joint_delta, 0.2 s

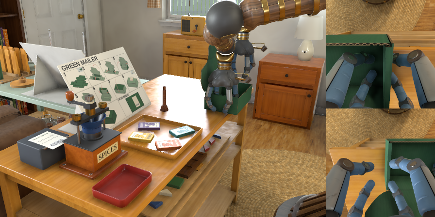R joints 48 87 -109 116 79 -73 24, 590 -182 114, 0 2 -100, 70 71 2, 57, tips 0 -34 179, 42 0 182, 0 42 182, -34 0 178. L joints 32 78 -112 106 72 -71 33, 587 60 21, 0 -2 -100, -71 71 -1, 44, tips 0 35 179, 31 -2 180, -1 -29 179, -36 0 179. Torso joints 351. Base. Camera 165 1340 537, 46 -81 -37, -87 -50 0

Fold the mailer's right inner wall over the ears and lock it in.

R582504523538525540434495t500501499i494500497m501494497r500500500 L502505495510496491511490t500499500i491502499m500507499r502500499 T499 B500500500
